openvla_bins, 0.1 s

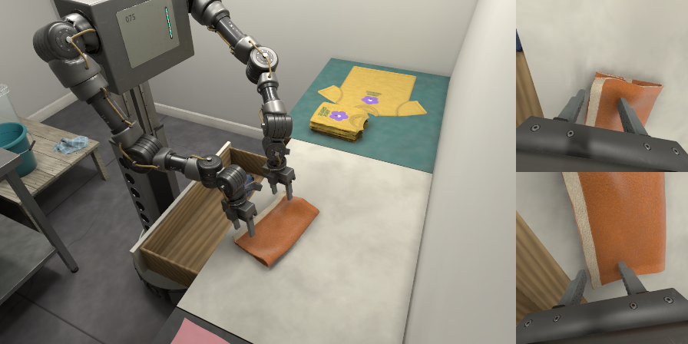R -45 191 1178, 17 80 57, 76 27 -60, 58. L 89 79 1298, 17 79 59, 76 28 -59, 59. Base. Camera 1772, -3 -75 -67

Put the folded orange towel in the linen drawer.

128 133 133 128 128 128 134 128 134 132 128 128 128 137 128 128 128
